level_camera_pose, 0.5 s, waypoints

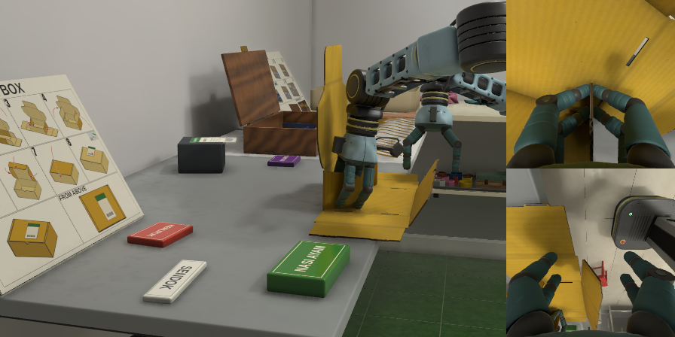R 402 296 1550, -9 95 -28, 96 1 -28, 92, tips 18 -54 131, 19 54 131, -19 54 131, -19 -53 131. L 182 321 1302, -16 99 -2, 16 1 -99, 0, tips 18 8 127, 19 -6 127, -19 -5 127, -19 8 127. Base. Camera 1139, 0 19 98, 100 1 0
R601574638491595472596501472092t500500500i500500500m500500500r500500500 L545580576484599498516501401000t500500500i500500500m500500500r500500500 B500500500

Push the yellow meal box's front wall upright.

R589570606499600498596500472068t500513500i500485501m500487501r500513501 L545584576484599498517501401000t500492498i500513493m500514492r500487493 B499500500
